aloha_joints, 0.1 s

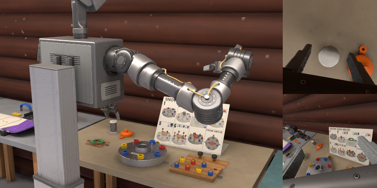R joints -16 68 53 109 -66 38 -105, 433 -472 535, 60 76 -23, 76 -64 -14, 110. L joints 79 38 -124 82 -30 -28 -39, 626 361 104, 49 9 -87, 18 -98 0, 73. Torso joints 928. Base. Camera -961 -1136 788, 76 60 -23, 62 -79 -1
[1.372, 0.662, -2.164, 1.433, -0.524, -0.487, -0.683, 0.66, -0.273, 1.188, 0.924, 1.896, -1.146, 0.659, -1.836, 1.00, 0.928, 0.000, 0.000, 0.000]

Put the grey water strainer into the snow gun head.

[1.335, 0.647, -2.167, 1.400, -0.489, -0.491, -0.698, 0.66, -0.272, 1.189, 0.923, 1.896, -1.145, 0.659, -1.836, 1.00, 0.928, 0.000, 0.000, 0.000]
